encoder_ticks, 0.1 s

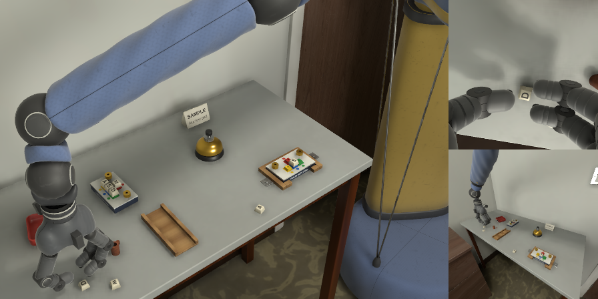R joints 82 48 133 33 62 27 49, 587 -1054 33, -1 0 -100, -65 76 0, 17, tips 0 -21 159, 15 20 160, -15 19 160. Torso joints 815. Camera 1293 -825 919, -77 7 -64, 9 100 0
2983,2591,3557,2428,2758,2353,2610,17,0,-21,159,15,20,160,-15,19,160,815

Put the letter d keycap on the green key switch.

2977,2592,3562,2422,2758,2354,2607,17,0,-21,159,15,20,160,-15,19,159,815
